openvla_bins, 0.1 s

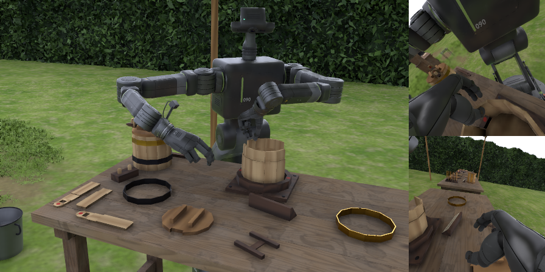R -7 77 1254, 48 75 45, 69 -1 -73, 54, tips 15 12 124, 23 81 125, 6 81 125, -10 41 66, -21 40 60. L 186 -1 1500, 3 91 41, 58 32 -75, 21, tips 14 -29 125, 24 -64 125, 7 -64 125, -10 -41 60, -22 -40 53. Base. Camera 638, 0 -95 -31

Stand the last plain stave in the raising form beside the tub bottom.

123 132 126 126 123 129 144 128 128 128 128 128 128 128 128 128 128 128 128 128 128 128 135 121 129 127 115 123 56 128 128 128 128 128 128 128 128 128 128 128 130 128 128 129 128 128 128
